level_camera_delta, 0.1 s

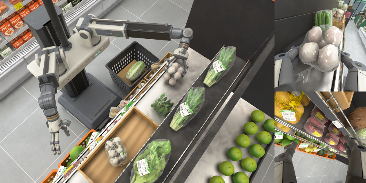R -353 1157 261, 18 77 -62, -12 -61 -79, 125, tips 0 -72 145, 12 71 147, -12 71 146. L 273 1138 694, -31 39 -87, -95 -9 30, 88, tips 0 58 147, 12 -44 147, -12 -51 149. Camera 1196, 3 90 44, 100 -3 0

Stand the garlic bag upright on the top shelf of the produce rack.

R500500500500500500501t500500500i500500500m500500500 L502495498500500495484t500480500i500529495m500505499
